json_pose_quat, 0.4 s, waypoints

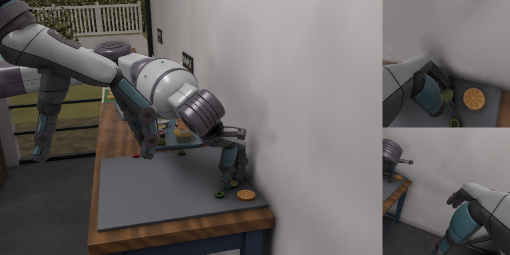R 582 -329 312, 1 0 -100, 100 0 1, 119, tips 21 -14 152, 30 130 154, 6 130 155. L 852 79 32, 1 1 -100, -57 -82 -1, 34, tips 22 -32 153, 34 -85 155, 9 -86 155. Camera 679 -805 496, 7 94 -33, 100 -9 -3
{"right": {"position": [0.582, -0.329, 0.312], "rotation": [0.004, 0.706, 0.708, 0.006], "gripper": 0.119, "thumb": [0.021, -0.014, 0.152], "index": [0.030, 0.130, 0.154], "middle": [0.006, 0.130, 0.155]}, "left": {"position": [0.852, 0.079, 0.032], "rotation": [0.007, -0.954, 0.301, -0.002], "gripper": 0.034, "thumb": [0.022, -0.032, 0.153], "index": [0.034, -0.085, 0.155], "middle": [0.009, -0.086, 0.155]}}

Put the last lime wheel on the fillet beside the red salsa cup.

{"left": {"position": [0.833, 0.086, 0.033], "rotation": [0.005, -0.933, 0.360, 0.001], "gripper": 0.031, "thumb": [0.022, -0.034, 0.152], "index": [0.034, -0.085, 0.154], "middle": [0.009, -0.086, 0.154]}}
